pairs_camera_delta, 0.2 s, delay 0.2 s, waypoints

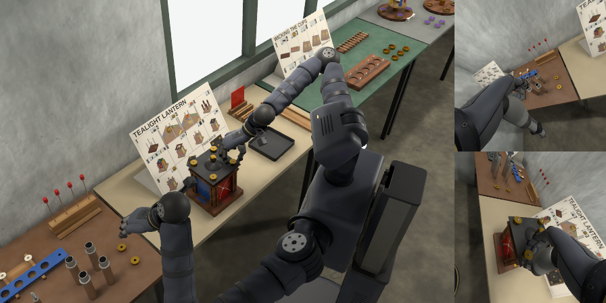R 21 34 1531, 1 72 70, -100 5 -4, 16, tips 16 31 124, 24 62 126, 6 62 125, -10 41 57, -21 40 52. L -203 221 1116, 0 71 70, 90 31 -32, 96, tips 15 12 123, 21 -106 124, 4 -106 125, -13 -107 122, -28 -104 102. Base. Camera 1287, 0 -71 -70

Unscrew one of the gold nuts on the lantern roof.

R: position x=+0 y=+0 z=+0 rotation rx=-0.3 ry=-36.6 rz=-35.3 grip=-14 thumb thumb_x=+1 thumb_y=+13 thumb_z=-4 index index_x=-1 index_y=-6 index_z=-2 middle middle_x=+0 middle_y=-6 middle_z=-3 ring ring_x=+0 ring_y=+3 ring_z=-1 little little_x=+0 little_y=+1 little_z=-1 | L: position x=-1 y=+0 z=+0 | base forward=+0 left=+0 turn_left=+0.0
